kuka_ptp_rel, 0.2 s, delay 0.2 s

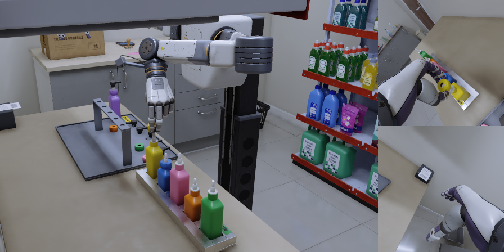R joints 96 84 -69 109 -96 82 -156, 492 -435 325, 0 0 -100, 100 0 0, 96, tips 15 -12 123, 21 106 124, 4 106 125, -13 107 122, -28 104 102. L joints 114 66 -112 130 71 -110 135, 423 355 195, 1 -1 -100, -24 -97 1, 24, tips 15 -27 124, 24 -66 126, 6 -65 125, -10 -43 56, -22 -41 51. Torso joints 747. Base. Camera 792 1346 640, -40 -83 -39, -90 43 1

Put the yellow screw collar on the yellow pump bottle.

R: PTP_REL {A1 0.01, A2 0.07, A3 0.01, A4 0.03, A5 0.04, A6 -0.01, A7 -0.03}
L: PTP_REL {A1 -1.49, A2 0.04, A3 -0.56, A4 0.18, A5 -1.18, A6 0.90, A7 0.74}
L: GRIP(8.7)
